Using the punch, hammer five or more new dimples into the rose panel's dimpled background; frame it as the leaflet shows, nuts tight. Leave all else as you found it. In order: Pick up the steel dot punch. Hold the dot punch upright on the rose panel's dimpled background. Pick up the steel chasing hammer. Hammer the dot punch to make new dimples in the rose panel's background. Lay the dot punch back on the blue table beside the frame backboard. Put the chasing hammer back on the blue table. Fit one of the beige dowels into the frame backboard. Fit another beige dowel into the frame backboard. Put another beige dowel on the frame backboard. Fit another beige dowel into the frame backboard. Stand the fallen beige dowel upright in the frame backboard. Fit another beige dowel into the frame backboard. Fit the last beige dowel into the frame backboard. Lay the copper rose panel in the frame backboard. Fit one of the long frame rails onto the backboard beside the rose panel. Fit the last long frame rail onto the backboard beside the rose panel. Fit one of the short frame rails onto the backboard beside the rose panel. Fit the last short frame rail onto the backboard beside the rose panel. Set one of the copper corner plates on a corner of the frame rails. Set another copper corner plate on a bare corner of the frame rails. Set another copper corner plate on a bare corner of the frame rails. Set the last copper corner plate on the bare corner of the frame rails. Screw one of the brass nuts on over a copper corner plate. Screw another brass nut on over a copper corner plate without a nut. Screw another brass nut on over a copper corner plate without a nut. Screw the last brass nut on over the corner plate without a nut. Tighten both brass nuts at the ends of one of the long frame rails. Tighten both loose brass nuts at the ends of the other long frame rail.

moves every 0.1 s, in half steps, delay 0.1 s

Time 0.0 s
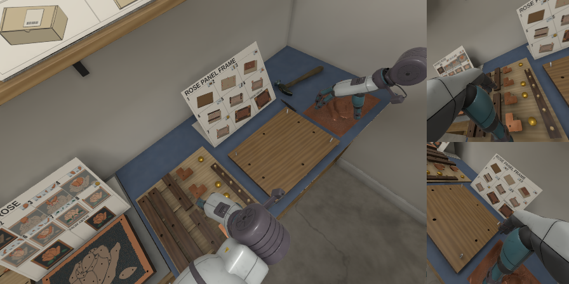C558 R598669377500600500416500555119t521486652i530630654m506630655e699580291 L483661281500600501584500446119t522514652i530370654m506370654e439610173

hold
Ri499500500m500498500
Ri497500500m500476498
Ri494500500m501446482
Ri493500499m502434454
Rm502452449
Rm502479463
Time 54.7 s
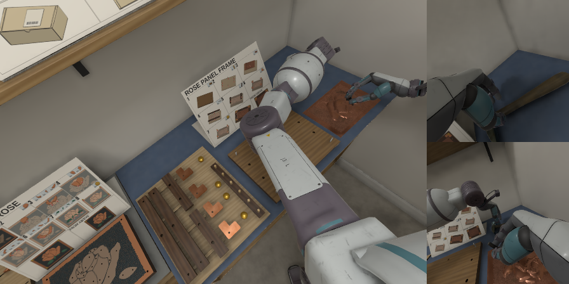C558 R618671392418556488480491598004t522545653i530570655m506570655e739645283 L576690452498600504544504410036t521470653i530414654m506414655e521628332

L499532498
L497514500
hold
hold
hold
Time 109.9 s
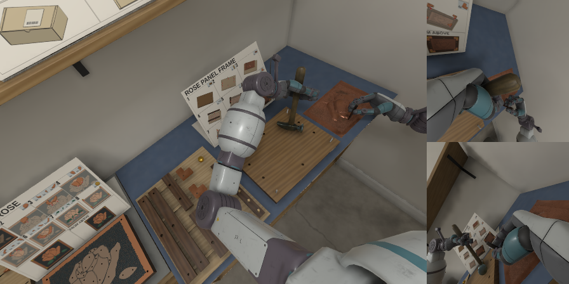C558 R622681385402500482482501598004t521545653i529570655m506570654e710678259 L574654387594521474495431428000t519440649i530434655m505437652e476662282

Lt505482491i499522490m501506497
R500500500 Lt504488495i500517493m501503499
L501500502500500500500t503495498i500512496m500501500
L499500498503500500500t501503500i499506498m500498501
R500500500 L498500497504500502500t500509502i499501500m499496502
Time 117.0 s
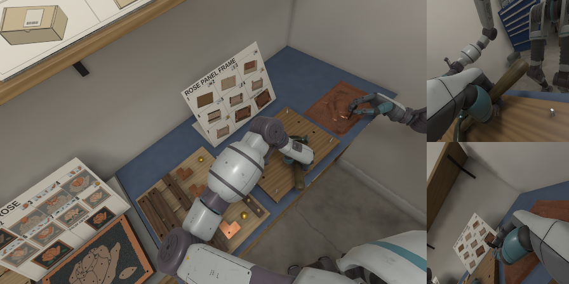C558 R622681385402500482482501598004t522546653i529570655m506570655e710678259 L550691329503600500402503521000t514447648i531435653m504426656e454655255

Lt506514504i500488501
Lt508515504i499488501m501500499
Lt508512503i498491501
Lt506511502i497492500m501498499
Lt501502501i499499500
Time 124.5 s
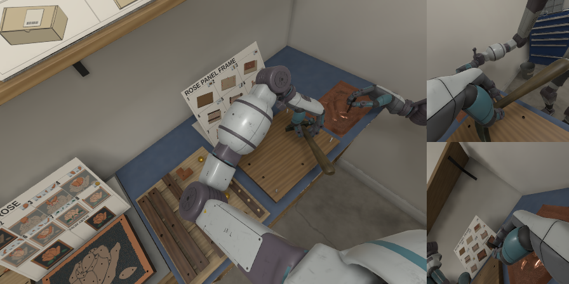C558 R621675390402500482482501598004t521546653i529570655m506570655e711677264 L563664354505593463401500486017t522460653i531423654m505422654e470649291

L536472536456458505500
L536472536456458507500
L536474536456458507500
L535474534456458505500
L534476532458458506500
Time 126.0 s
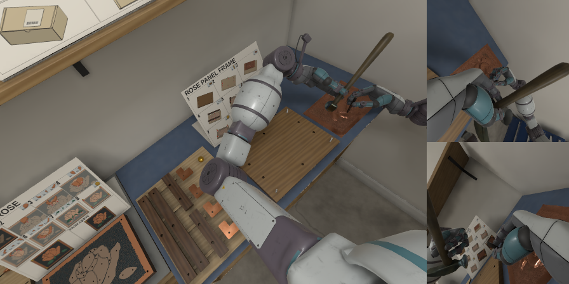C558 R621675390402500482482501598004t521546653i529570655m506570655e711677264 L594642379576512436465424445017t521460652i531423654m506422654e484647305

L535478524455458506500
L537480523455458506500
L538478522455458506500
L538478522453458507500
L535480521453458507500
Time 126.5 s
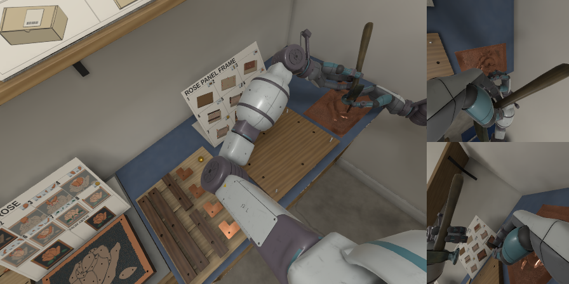C558 R620675390402500482482501598004t521546653i529570655m506570655e711677264 L605636387595495470487405473017t521460652i531423654m506422654e485646307

L537480520453458507500
L534480520458460506500
L523486511474476504500t505468488m501515494
hold
Rt501514495 L498498501497498500500
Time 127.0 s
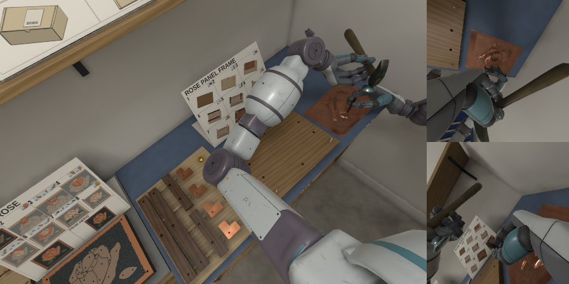C558 R621675390402500482482501598004t521546653i529570655m506570655e711677264 L613632393600495502495400503017t521460653i531423654m506422654e487643310

L497498500
hold
hold
hold
R503518488 L511508512
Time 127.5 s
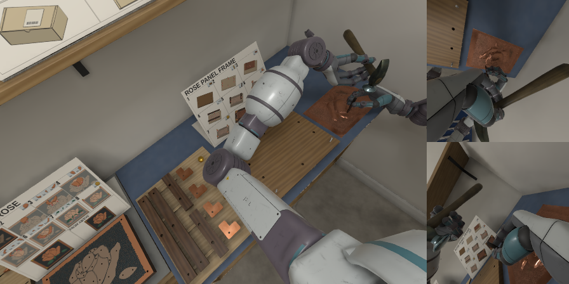C558 R621675390402500482482501598004t521546653i529570655m506570655e711677264 L613632393600495502495400503017t521460653i531423654m506422654e487644310

R508536477497500500500 L522516523498502501500
R509540476 L530522528
R509532481 L529518526
R505526489 L516512515
R500518497 L504526505
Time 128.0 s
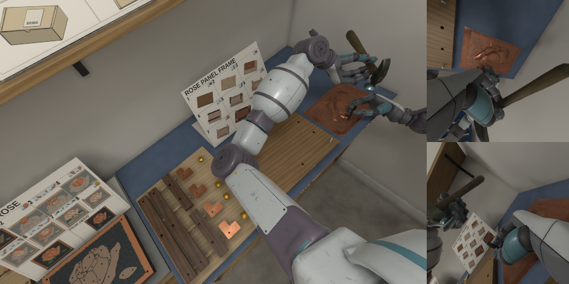C558 R623684385402500483483502598004t521546653i529570655m506570655e709679258 L619637399600495501495400504017t521460653i531423654m506421654e494644314

L498640501t506468487i498522491m500516493e509552461
L499726498e521584440
L499556498e501524484
L497318502499498498500e475432543
R494488499 L478302501t501467486i501522492m501510496
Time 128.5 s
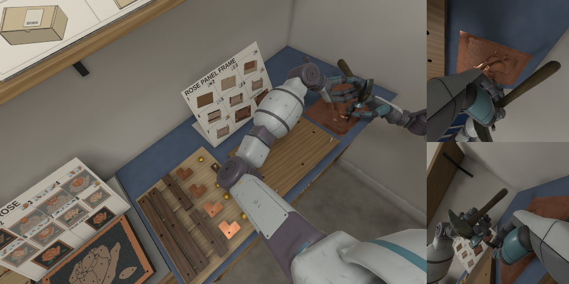C558 R622685385402500482482502598004t522545653i529570655m506570655e709680258 L619646400600494502494400504016t523460653i528423654m505424653e494648311

R486484498 L462428496
R474490502 L467496502
R468498506e498500511 Lt504467487m501514495
R478510504e495502506
R494516499 L503522498
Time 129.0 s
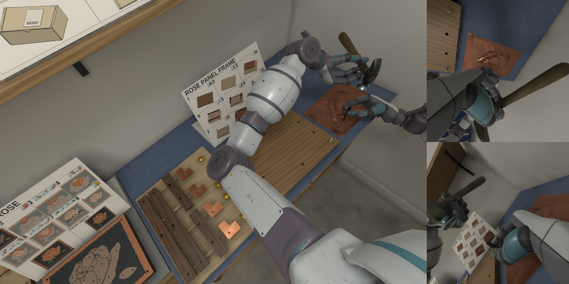C558 R616684386402500482482502598004t522546653i529570655m506570655e708680260 L613637400600495502495400504017t521459653i530423654m506421655e491643312

L502640496t506468487m500515494
L499724498e525584442
R498504501 L499556498e502520486
R498498501t498514495i500491497 L497318502t507467486e475430543
R499488496 L487304489t501468486m501512495
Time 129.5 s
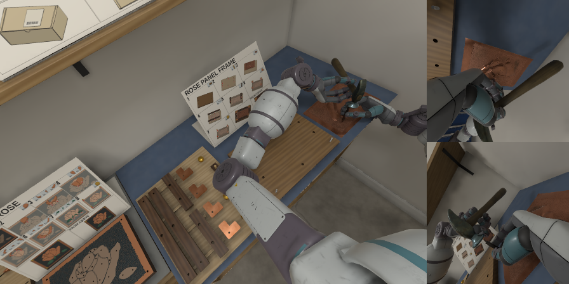C558 R616685386402500482482502598004t522545653i529570655m506570654e707680260 L613646401600494502494400504016t524459653i530422654m505422654e491647309

R495484489 L481428477
R486490488 L484496485
R481498491
R486510495 L497500502
R496516498 L500524500
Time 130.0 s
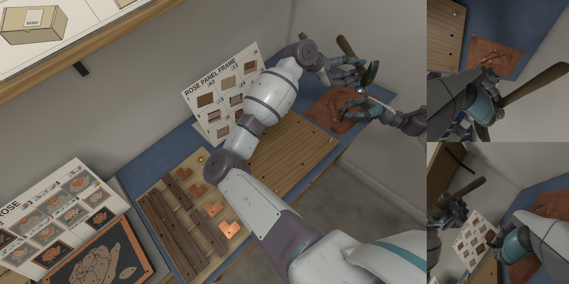C558 R613684383402501482482502598004t522545653i530570655m506570655e707680258 L610637398600495502495400504017t522459652i530422654m506421655e487644310

R500510497 L502640499t505468487m500515494
L500724497e526584444
L499556498e502520486
R500498503 L500316503e477430547
R503486500 L506298495t501468486m501512495
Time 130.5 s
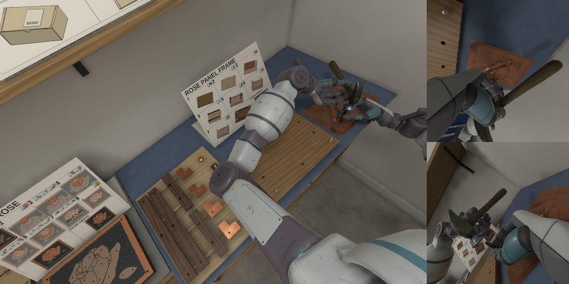C558 R613685384402500482482502598004t521545653i530570655m506570655e706681258 L610645398600494502493400504016t524458652i530422655m505422655e488648307

R503480498 L511420482
R510472507 L511482485
R518464521 L507480490
R530464530503500500500 L507482490
R536468533 L508486487
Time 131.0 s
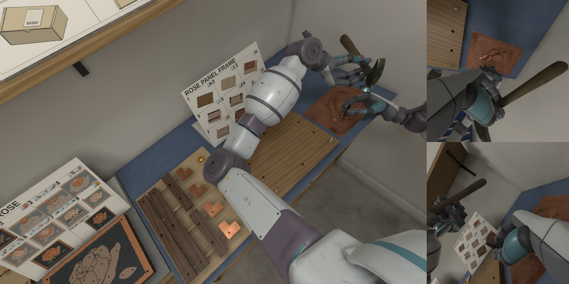C558 R617677387402500482483502598004t521545653i530570655m506570655e710678262 L612633394600495502495400504016t523458652i530422655m505421655e487643310

R527478523 L507490490t504469487m501514494
hold
L500498500
hold
hold
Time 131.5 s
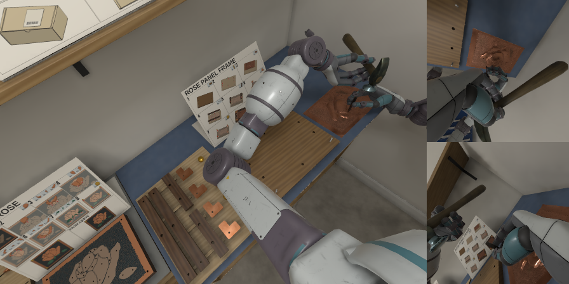C558 R620675390402500482482501598004t521545653i530570655m506570655e711677264 L613632393600495502495400504016t523458652i530422655m505421655e487643310

Lt505469487
L491506514511502509500
L472518540534504522500
L459528562548508535500
L455536570550512541500
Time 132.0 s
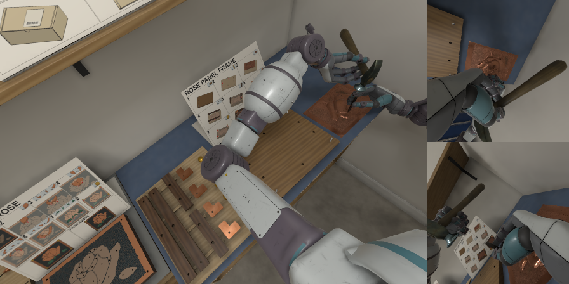C558 R620675390402500483483501598004t521545653i530570655m506570655e711677264 L608636401600510499509402482016t524458652i530422655m505422655e485638313

L456538572546514543500e491446529
Rt501514496m500494497 L456538569543514545500t506468487m501514494e496446528
L458538568543516548500e501446529
L460538567539518550500
L461542566535518554500
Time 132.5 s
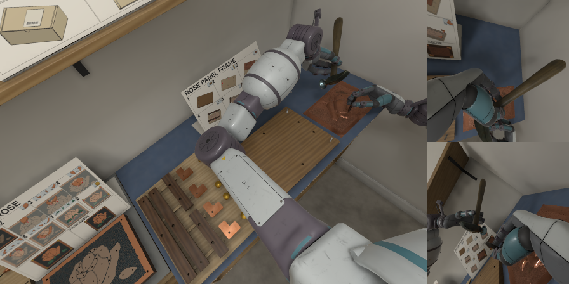C558 R620675390402500483483501598004t521545653i530570655m505570654e711677264 L596649419586551496540428443016t524458653i530422655m505422655e485624320

L464542566533518555500
L466542565529520556500
L466544562525522558500e537450537
L467546564522522561500e546452539
L467548564519520560500e556458539
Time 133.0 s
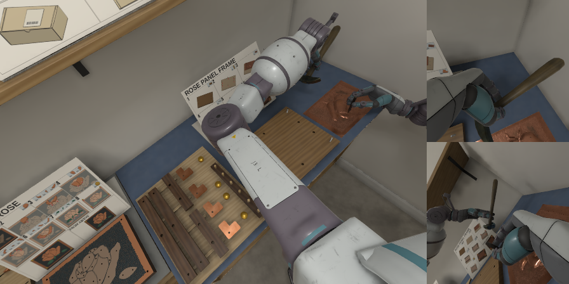C558 R620675390402500482482501598004t521545653i530570655m505570654e711677264 L585663437548588499552471419016t525459653i530422655m505422655e495612330

L469554562515520561500e566468536
L470558561512520563500e579474534
L477564549509516553500e573490526
L485562531508510534500e554508513
L492562513505504516500e534522502
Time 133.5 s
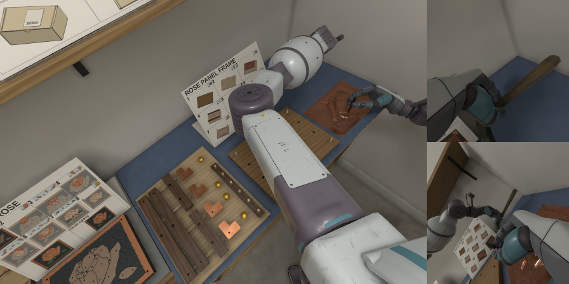C558 R621675390402500483483501598004t521545653i530570655m505570654e711677264 L576680451503600504544502410016t526459653i530422655m505424654e512608337

L495556504e522526499
L497554500501500502500e516526498
L500552500e515526497
L502544499e515522497
L502526499e510514497
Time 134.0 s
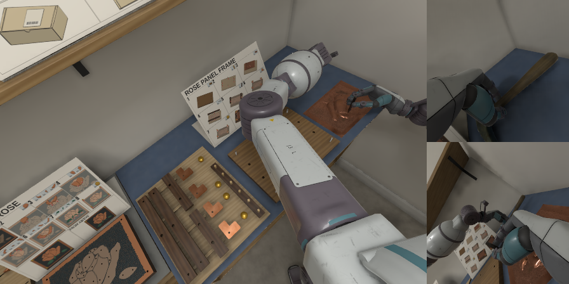C558 R620675390402500483483501598004t521545653i530570655m505570654e711677264 L575695452501600504544504410016t527459653i530422655m505424654e517615336

L499508498e504504499
Le501504502
L499502498
hold
hold
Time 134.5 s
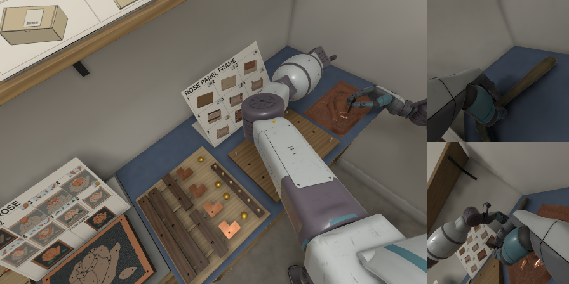C558 R620675390402500483483501598004t521545653i530570655m505570654e711677264 L575696452501600504544504410016t527459653i530421655m505424654e517616336

L502502499t501483494i499512496m501505498
Lt499500500i500501500m500501500
Lt500501500i500499500m500499500
hold
Lt500500499i500499500m500499500
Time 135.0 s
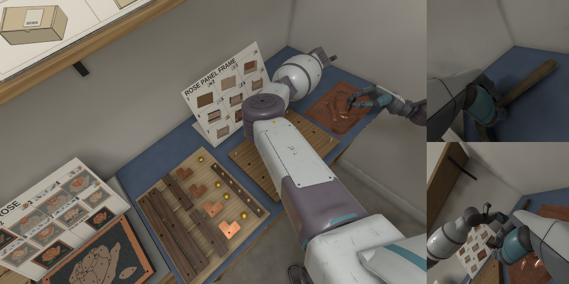C558 R620675390402500483483501598004t521545653i530570655m505570654e711677264 L575697452501600505544504410021t528461653i530419655m505422654e517616336

hold
Lt500504500i500496500m500495500
Lt497510500i500492499m500491499
Lt495509501i500494500m500493500
Li500498500
Lt497501500i500502500
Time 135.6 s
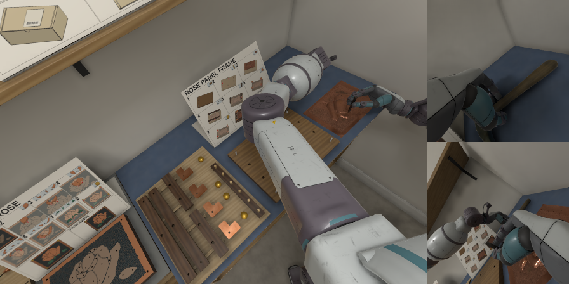C558 R620675390402500483483501598004t521545653i530570655m505570654e711677264 L575697452501600505544504410037t523471653i530412655m505414654e517616336

hold
L500490500t499499500i500501500
L500470500m501500500
L500448500
L500432500e483462507
L500442500e488464507
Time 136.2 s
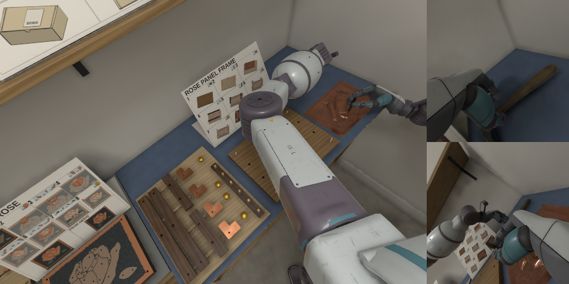C558 R620675390402500483483501598004t521545653i530570655m505570654e711677264 L576689452501600505544504410036t522470653i530414655m506414654e514612337

L500468500e494482505
hold
hold
hold
hold
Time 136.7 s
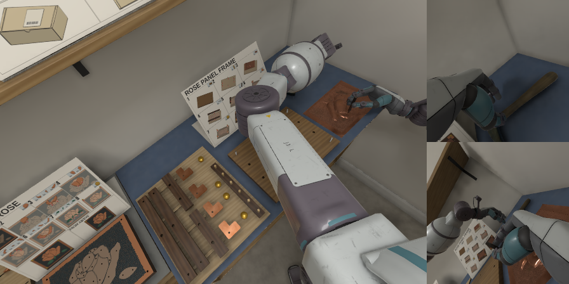C558 R620675390402500483483501598004t521545653i530570655m505570654e711677264 L575683452501600505544504410036t522470653i530414655m506414654e513609337

hold
Lt499505501i499494501m500504498
Lt499518502i497479502m500520484
Lt500530501i494466500m501528464
Lt501533499i493467497m502524451
Lt501527497i495478496m502510462
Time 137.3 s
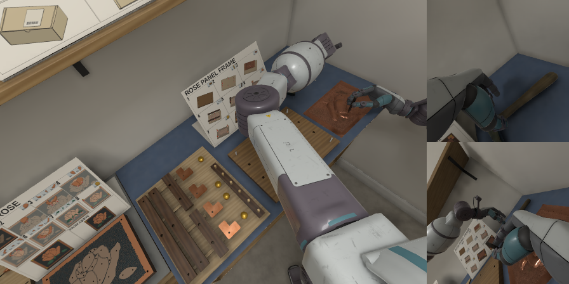C558 R620675390402500483483501598004t521545653i530570655m505570654e711677264 L575683452501600505544504410060t521493655i526386656m507439627e513609337

Lm501501478
Lm501501490
Lm500501494
R493498500503498498500 L498494497t499495501i499501500
R459494508519484489500e491496546 L485466486501502502500t499491501i499505501
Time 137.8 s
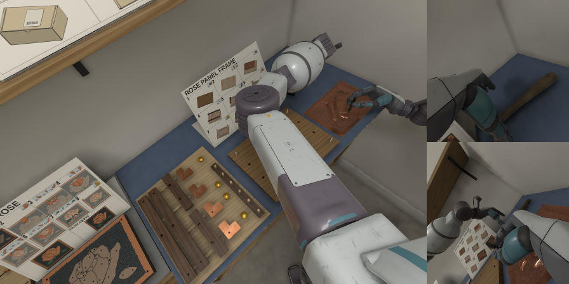C558 R620675390402501482482501598004t521545653i530570655m505570654e711677264 L575683452501600505544504410085t522513652i522371653m508445593e513609337

R419490515537470476500 L467436472501504502500t499489501i499507502
R398486520544464473500 L443426453500510500500t500490500i500509501
R393490519546462471500 L424436434497514500500t500490500i500510501e378464463
R399488517546462474500 L415438424497516500500t500489500i500511500e373462452
R410488516547460476500 L415440421496516501500t500490500i500510500e377464441
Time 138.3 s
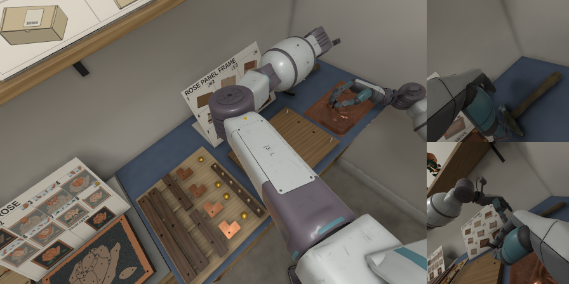C558 R598674393413531460453475584004t521545653i530570655m505570654e701675292 L562667440500600506536506407062t521497653i521384655m508445593e486600329

R420492516545458477500 L414446419494516499500t500490495i500510500e384468433
R426492517545458477500 L414454419494516499500t501489487i500510494e390470427
R431494521545458477500 L411458419497516500500t502490485i501510489e392472420
R439496522543456478500 L407462417497516500500t502494488i503509485e396474412
R448494523542456479500 L406470415496518501500t501494491i503508486e403478405
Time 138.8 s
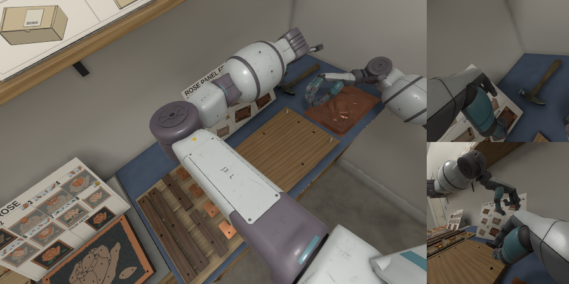C558 R579674397442566452419461544004t521545653i530570655m505570654e685666320 L539653418500600505522505403035t523479640i522402647m508445593e457593309

R454494526542454479500 L406472415496518501500t500493495i502509491e410478397
R463500527542454479500 L406480412497516500500t500490497i501509496e415480391
R469502532539452479500 L406488412497516500500t500491499i501510499e422484386
R477502537536452478500 L405496414497518500500i501505500e430490380
R483500542536450478500 L405500414497518500500i501505500e437486377
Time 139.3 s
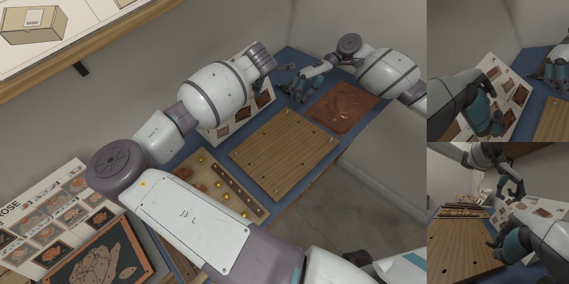C558 R570675405476590463405471490004t521545653i530570655m505570654e667650343 L514648395499600503506503400016t524467633i526417635m508445593e435588279

R492508543535450477500 L403508412497516500500t500496500i500504500e445488374
R498518541532452476500 L406516412497516500500t501500500e455492374
R501534532521464482500 L407520414497516500500t500499500i500502500e465490377
R501550519512480489500 L407524417497518500500t500502500
R500562507 L409532416496518501500t500498499i500503499m500500499
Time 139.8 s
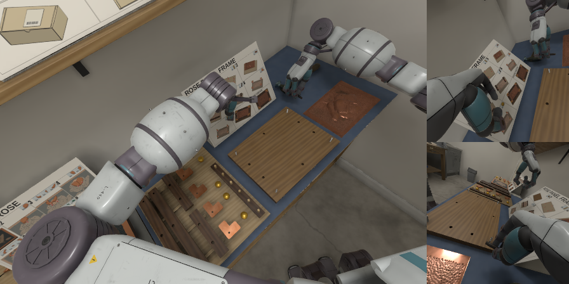C558 R570681416504599484414495448004t521545653i530570655m505570654e652637353 L489651372499600502490502401011t524464633i526421635m508445593e423585245

R499552506 L416528423497516500500t500499500i500500501m500500501
R500554500503500500500 L447518452t500499500i500501500m500500501
R502552499 L481506484t500499500i500499500m500500501
R501538502
R500522503 Lt500499500
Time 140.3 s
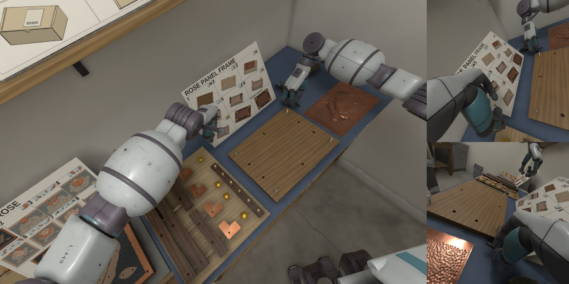C558 R570695417505599486415497447004t521545653i530570655m505570654e649640352 L474656358499600501481501402009t524463633i526422635m508445593e422585230

R500508500
hold
hold
Rm501496499
hold
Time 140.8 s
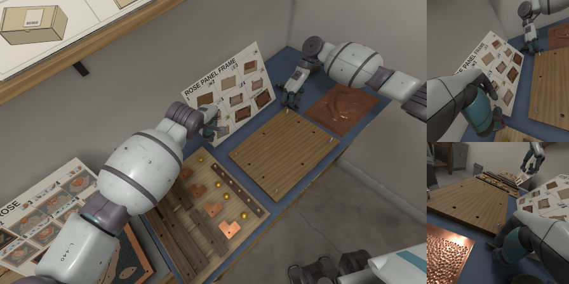C558 R570697417505599486415497447004t521545653i530570655m505569654e649641351 L475656358499600501481501402009t524463633i526422635m508445593e422585230

hold
Rt500508498i500495498m500498499
Rt499500500i500500501m499500500
Rt500499500i500501500
Rm500501500
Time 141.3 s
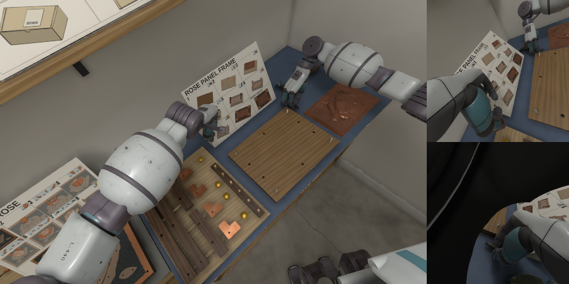C558 R570697417505599486415497447006t521544654i530571656m505569654e649641351 L475656358499600501481501402009t524463633i526422635m508445593e422585230

Rt500499500i500501499m500502500
Rm500503500
Rt500495499i500505499m500506500
Rt500491499i500510499m501511500
Rt500489500i500509500m501512501
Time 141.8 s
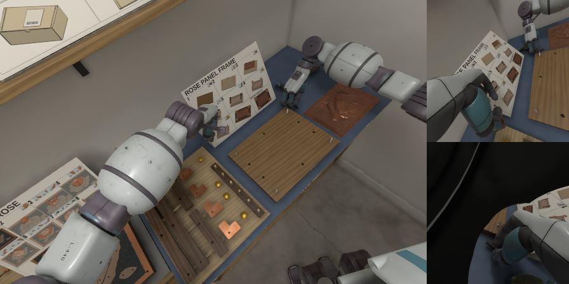C558 R570697417505599486415497447012t521542653i530574654m505574653e649641351 L475656359499600501481501402009t524463633i526422635m508445593e422585230

Rt500491500i500505500m501511501
Rt500493500i500502501m501507501
Rt500499501m501503501
Rt500503500i500501500m500501500
Rt501509499i500498499m500498500
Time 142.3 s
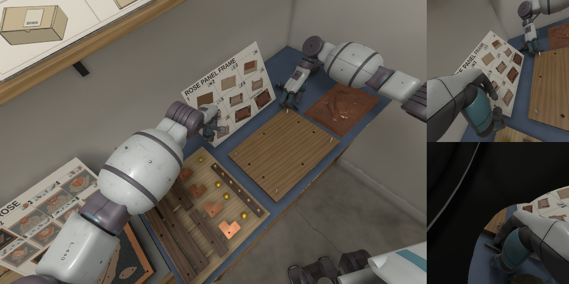C558 R570697417505599486415497447031t521531653i530580655m506585654e649640351 L475656359499600501481501402009t524463633i526422635m508445593e422585230

Rt501514497i500494498m500496499
Rt501514497i500493498m500496499
R500502500m500496499
Ri500497500
R501490502t500501500
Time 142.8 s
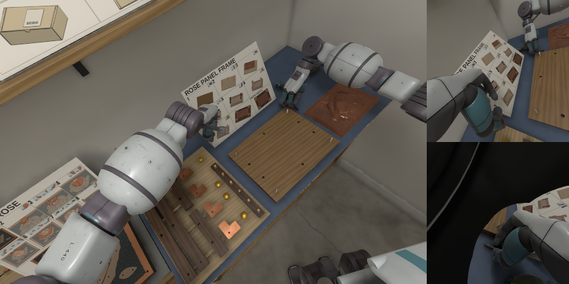C558 R570697417505599486415497447009t523548650i530573652m506581653e649641351 L475656359499600501481501402009t524463633i526422635m508445593e422585230

R500472500t499488503i500507502m500499501
R500448500i500508502m500500502
R502432499e515476511
R500440500e513476511
R500470500
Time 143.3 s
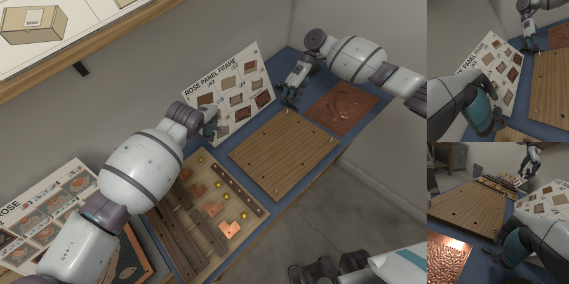C558 R570685417505599487415497447023t522537653i530580655m506580655e652636353 L475656359499600501481501402009t524463633i526422635m508445593e422584230

hold
hold
hold
hold
hold
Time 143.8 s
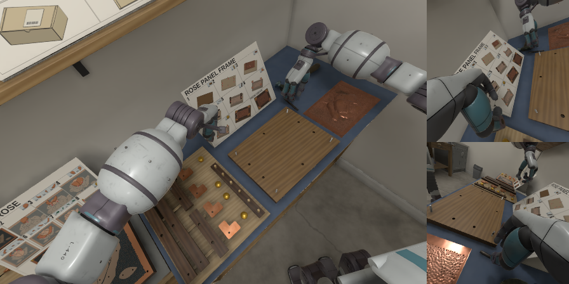C558 R570683417505599486415497447024t522536653i530580655m506580655e652636353 L475656359499600501481501402009t524463633i526422635m508445593e422584230

R503500500 B500500501
R508502504500502500500 B499499504
R514502505 B498498507
R519500506500504500500 B497497509
R525498507500506500500 B497496511
